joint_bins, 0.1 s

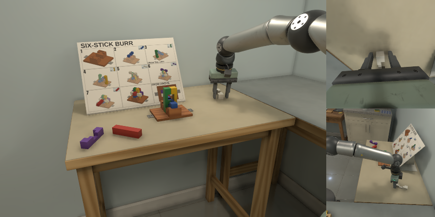R joints 14 78 33 32 -38 65 -157, 809 -85 18, 18 -6 -98, 31 95 -1, 44. Torso joints 506. Camera -19 448 335, 89 -28 -37, -31 -95 -3

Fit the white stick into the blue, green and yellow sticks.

128 128 128 127 128 129 127 30 128
